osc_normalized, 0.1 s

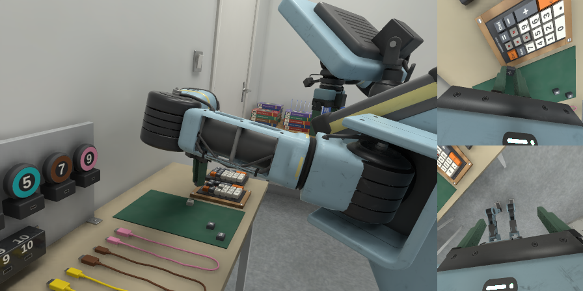R 331 -156 233, 0 0 -100, 0 -100 0, 110. L 556 124 55, 0 0 -100, -98 21 0, 17. Base. Camera -35 717 398, 64 -72 -27, -73 -68 10

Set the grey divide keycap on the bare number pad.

[0.000, 0.000, 0.000, 0.000, 0.000, 0.000, -1.00, -0.024, -0.075, -0.005, 0.002, 0.000, 0.248, 1.00, 0.000, 0.000, 0.000]
